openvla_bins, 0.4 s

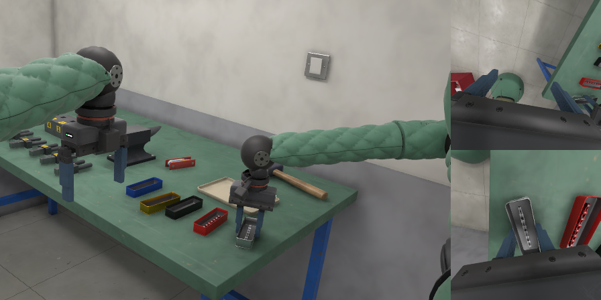R 58 204 1066, -11 94 31, -97 -17 18, 39. L -242 64 774, -11 94 31, 53 -21 82, 110. Camera 540, 11 -94 -31

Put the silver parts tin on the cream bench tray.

129 124 127 128 128 128 0 128 128 128 128 128 128 255
